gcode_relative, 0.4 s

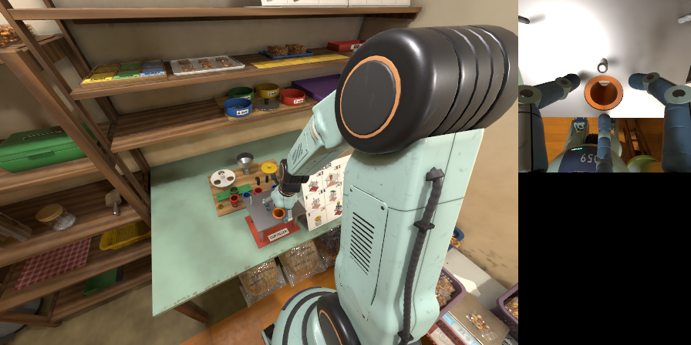R 373 -62 980, 16 1 -99, -49 -87 -9, 66, tips 0 -42 146, 36 20 146, -35 20 146. Base. Head -24 44. Camera 43 176 1576, 65 -30 -70, -41 -91 0

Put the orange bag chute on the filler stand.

G91 G1 X0.1 Y0.0 Z3.3 A0.0 B0.0 C0.0 S82.3
M100 (thumb) 0.0 -1.1 0.0
M100 (index) 1.4 1.2 0.0
M100 (middle) -2.0 1.1 0.1
